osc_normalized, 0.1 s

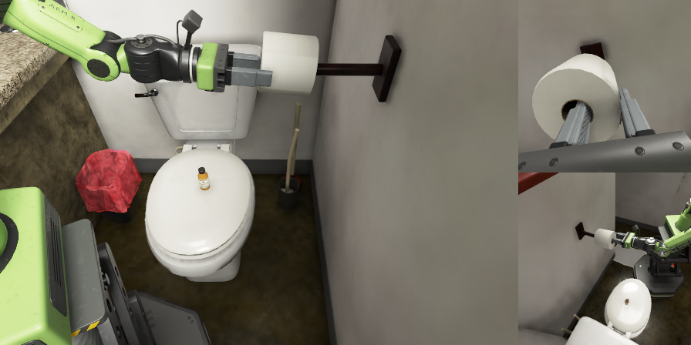R 164 -519 963, -45 -88 -10, -89 46 0, 40. Camera -343 -255 1276, 63 -31 -72, -45 -89 -1

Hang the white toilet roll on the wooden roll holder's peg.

[-0.024, -0.049, -0.007, -0.020, 0.012, 0.013, 0.18]
